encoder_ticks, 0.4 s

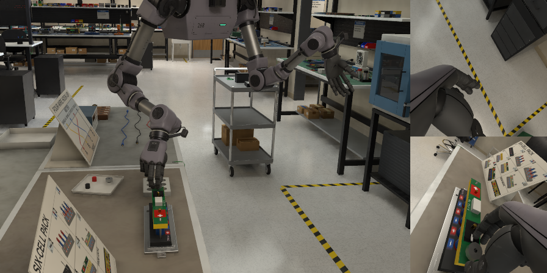R joints -26 18 101 -19 -59 73, 298 -449 111, -1 0 -100, 58 -81 -1, 37, tips 15 21 124, 23 73 126, 5 73 126, -11 40 64, -27 37 58. L joints 17 0 114 -20 -106 141, 526 349 388, 81 -4 -59, 45 -61 66, 96, tips 15 12 123, 26 -105 124, 5 -106 125, -16 -106 122, -40 -102 103. Torso joints 766. Base. Camera 1371 -1272 672, -69 67 -29, 69 72 2
1754,2257,3195,1828,1373,2875,37,15,21,124,23,73,126,5,73,126,-11,40,64,-27,37,58,2243,2047,3343,1817,839,3657,96,15,12,123,26,-105,124,5,-106,125,-16,-106,122,-40,-102,103,766,0,0,2048

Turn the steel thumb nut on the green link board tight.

1655,2440,3223,2214,1689,2327,36,15,21,124,23,72,126,5,73,125,-11,40,66,-27,37,60,2244,2047,3342,1816,839,3657,96,15,12,123,26,-105,124,5,-106,125,-16,-106,122,-40,-102,103,766,0,0,2048
